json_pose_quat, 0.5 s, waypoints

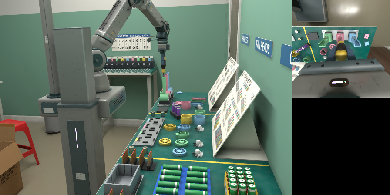R 506 -290 1056, 0 1 -100, 100 8 0, 31. Base. Camera -1285 -549 1285, 95 20 -24, 20 -98 -4
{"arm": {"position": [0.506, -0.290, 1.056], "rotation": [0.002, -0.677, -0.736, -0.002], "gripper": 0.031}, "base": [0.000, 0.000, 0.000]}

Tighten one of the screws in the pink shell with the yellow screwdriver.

{"arm": {"position": [0.510, -0.291, 1.053], "rotation": [0.001, -0.970, -0.242, -0.002], "gripper": 0.000}}
